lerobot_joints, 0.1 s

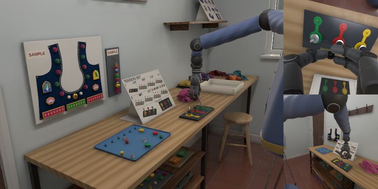R joints 106 62 -124 93 -71 7 19, 739 -578 94, 0 0 -100, -19 98 0, 9, tips 0 -19 159, 15 9 160, -15 18 161. Torso joints 725. Camera 3 915 581, 61 -75 -26, -78 -62 -4
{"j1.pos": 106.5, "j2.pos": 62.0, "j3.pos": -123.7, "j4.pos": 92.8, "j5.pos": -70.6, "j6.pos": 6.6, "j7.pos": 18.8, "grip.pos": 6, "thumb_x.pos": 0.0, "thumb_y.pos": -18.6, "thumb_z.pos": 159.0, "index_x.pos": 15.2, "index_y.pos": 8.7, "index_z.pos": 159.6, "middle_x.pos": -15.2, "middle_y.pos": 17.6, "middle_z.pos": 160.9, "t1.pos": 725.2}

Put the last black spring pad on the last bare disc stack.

{"j1.pos": 106.8, "j2.pos": 64.3, "j3.pos": -124.1, "j4.pos": 91.4, "j5.pos": -70.8, "j6.pos": 6.1, "j7.pos": 21.2, "grip.pos": 0, "thumb_x.pos": 0.0, "thumb_y.pos": -15.9, "thumb_z.pos": 157.7, "index_x.pos": 15.2, "index_y.pos": 9.1, "index_z.pos": 159.6, "middle_x.pos": -15.2, "middle_y.pos": 13.5, "middle_z.pos": 159.2, "t1.pos": 726.6}
